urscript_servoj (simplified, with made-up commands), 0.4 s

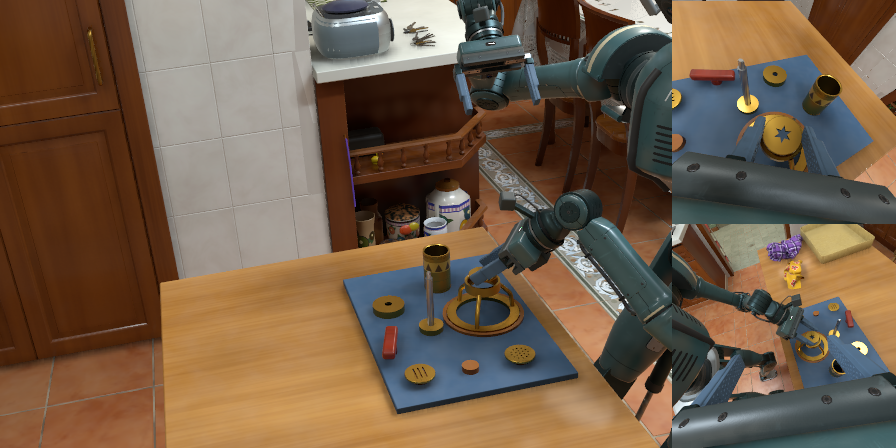R joints 63 51 -22 124 -64 89 -10, 343 -131 1178, 6 76 -65, 99 -10 -3, 110. L joints 23 18 -44 128 -164 81 22, 430 1 927, 61 -45 -65, -59 -81 1, 49. Torso joints 388. Base. Camera 882 1277 1705, -14 -88 -45, -98 20 -9
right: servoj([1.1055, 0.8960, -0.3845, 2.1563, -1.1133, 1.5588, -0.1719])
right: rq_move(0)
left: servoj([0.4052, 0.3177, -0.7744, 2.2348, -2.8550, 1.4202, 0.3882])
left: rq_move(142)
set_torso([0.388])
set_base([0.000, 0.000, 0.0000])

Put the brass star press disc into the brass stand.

right: servoj([1.1064, 0.8957, -0.3846, 2.1557, -1.1130, 1.5592, -0.1714])
left: servoj([0.4181, 0.3370, -0.7963, 2.2284, -2.8506, 1.4004, 0.4116])
left: rq_move(160)
set_base([0.000, 0.000, -0.0001])
